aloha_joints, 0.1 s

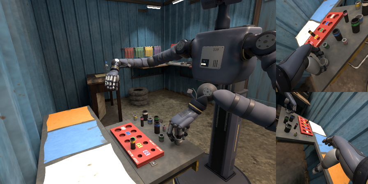R joints 24 70 -19 84 121 -64 -65, 527 -407 952, 20 28 -94, 53 77 34, 96, tips 15 -12 123, 21 106 124, 4 106 125, -13 107 122, -28 104 102. L joints 25 37 -47 125 23 -80 38, 449 109 831, 0 0 -100, -94 35 0, 24, tips 15 -27 124, 24 -66 125, 6 -66 125, -10 -40 61, -21 -39 55. Torso joints 680. Base. Camera 850 501 1207, -46 -84 -29, -87 50 -5
[0.431, 0.644, -0.817, 2.180, 0.396, -1.392, 0.664, 0.25, 0.015, -0.027, 0.124, 0.024, -0.066, 0.125, 0.006, -0.066, 0.125, -0.010, -0.040, 0.061, -0.021, -0.039, 0.055, 0.424, 1.230, -0.332, 1.464, 2.118, -1.113, -1.141, 1.00, 0.015, -0.012, 0.123, 0.021, 0.106, 0.124, 0.004, 0.106, 0.125, -0.013, 0.107, 0.122, -0.028, 0.104, 0.102, 0.680, 0.000, 0.000, 0.000]

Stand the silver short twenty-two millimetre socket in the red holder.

[0.431, 0.644, -0.817, 2.181, 0.396, -1.392, 0.664, 0.10, 0.017, -0.045, 0.119, 0.022, -0.056, 0.122, 0.006, -0.058, 0.122, -0.010, -0.040, 0.058, -0.021, -0.040, 0.053, 0.423, 1.231, -0.331, 1.464, 2.118, -1.112, -1.141, 1.00, 0.015, -0.012, 0.123, 0.021, 0.106, 0.124, 0.004, 0.106, 0.125, -0.013, 0.107, 0.122, -0.028, 0.104, 0.102, 0.680, 0.000, 0.000, 0.000]
